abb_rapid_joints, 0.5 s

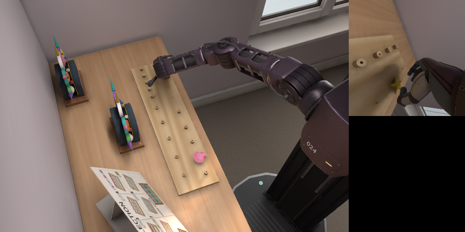R joints -14 68 -4 53 33 -69 74, 167 -709 53, -40 0 -92, -11 -99 5, 21, tips 13 16 90, 14 62 91, 5 37 62, -8 34 56, -18 33 50. Torso joints 711. Base. Camera 693 114 1215, -31 -44 -84, -82 57 0
MoveAbsJ [-13.7,68.1,-4.3,53.3,32.8,-68.6,74.3], vmax, fine, tool0;
g_MoveTo 20.9;
Set_thumb [13.5,15.9,90.4];
Set_index [13.8,62.2,91.5];
Set_middle [5.2,36.6,62.2];
Set_ring [-8.2,33.5,55.8];
Set_little [-18.0,32.7,50.4];
Set_torso [710.7];
Set_base [0.0,0.0,0.0];

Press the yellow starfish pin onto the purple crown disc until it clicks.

MoveAbsJ [-12.0,67.3,-5.3,52.2,31.5,-68.8,74.2], vmax, fine, tool0;
g_MoveTo 20.7;
Set_thumb [14.2,15.8,90.9];
Set_index [13.8,62.3,91.5];
Set_middle [5.2,36.4,62.2];
Set_ring [-8.1,33.6,55.8];
Set_little [-17.6,32.7,50.4];
Set_base [0.0,-0.1,0.0];
